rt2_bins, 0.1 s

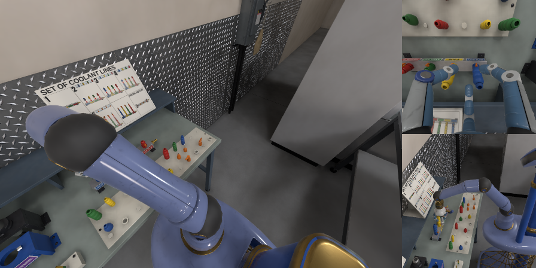R 544 131 175, 0 0 -100, 49 87 0, 46, tips 0 -31 147, 27 15 147, -27 15 147. Base. Camera -9 91 730, 43 -52 -74, -77 -64 0

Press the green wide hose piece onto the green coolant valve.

0 115 144 121 128 128 128 172 128 128 128 128 128 128 128 128 128 128 128 128
